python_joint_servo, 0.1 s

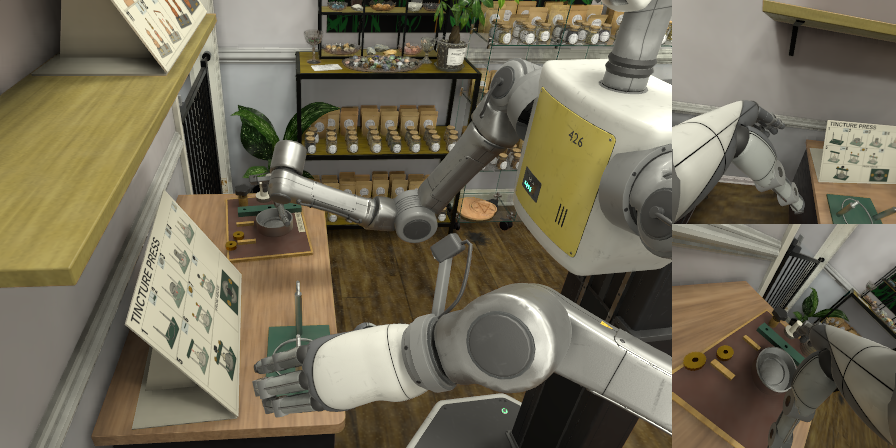R joints 22 12 8 91 -27 -102 67, 583 -481 858, 0 0 -100, 17 -98 0, 104, tips 6 -39 115, 25 142 112, 7 143 113, -11 143 109. L joints 14 89 -10 135 66 -44 88, 563 312 1163, 16 -65 -74, -97 -24 0, 104, tips 9 10 133, 25 -112 135, 6 -113 135, -11 -113 131. Torso joints 774. Base. Camera 611 691 1600, -14 -82 -56, -99 15 2
right.servo_j([0.377, 0.210, 0.142, 1.590, -0.466, -1.776, 1.165])
right.gripper.move(0.104)
right.move_thumb(0.006, -0.039, 0.115)
right.move_index(0.025, 0.142, 0.112)
right.move_middle(0.007, 0.143, 0.113)
right.move_ring(-0.011, 0.143, 0.109)
left.servo_j([0.237, 1.551, -0.167, 2.356, 1.158, -0.767, 1.543])
left.gripper.move(0.104)
left.move_thumb(0.009, 0.010, 0.133)
left.move_index(0.025, -0.112, 0.135)
left.move_middle(0.006, -0.113, 0.135)
left.move_ring(-0.011, -0.113, 0.131)
torso.move(0.774)
base.move(0.000, 0.000, 0.000)

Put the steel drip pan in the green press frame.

right.servo_j([0.330, 0.238, 0.130, 1.649, -0.388, -1.707, 1.042])
right.move_thumb(0.007, -0.031, 0.123)
right.move_index(0.025, 0.132, 0.121)
right.move_middle(0.007, 0.134, 0.122)
right.move_ring(-0.011, 0.134, 0.118)
left.move_middle(0.007, -0.113, 0.135)
